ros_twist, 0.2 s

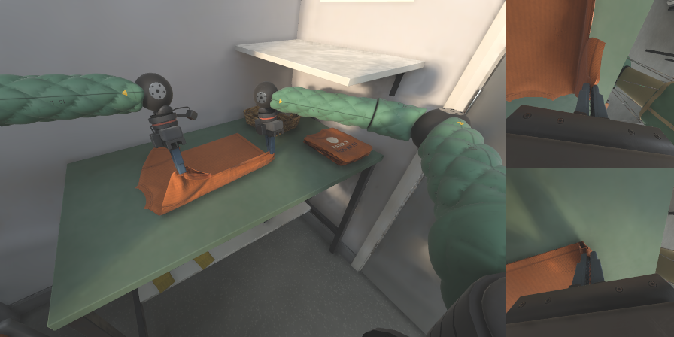R 763 -344 57, -22 -6 -97, -94 -26 22, 4. L 655 -8 139, -32 -9 -94, -91 -25 33, 4. Base. Head -21 38. Camera 144 -33 511, 73 -28 -62, -35 -94 0

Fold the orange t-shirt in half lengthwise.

right_twist: {linear: {x: 0.033, y: 0.009, z: 0.009}, angular: {x: -0.03, y: 0.11, z: 0.00}}
right_gripper: {position: 0.006}
left_twist: {linear: {x: 0.105, y: 0.026, z: 0.014}, angular: {x: -0.05, y: 0.19, z: 0.00}}
left_gripper: {position: 0.006}
cmd_vel: {linear: {x: 0.000, y: 0.000}, angular: {z: 0.00}}
head: {pan: 0.00, tilt: 0.00}
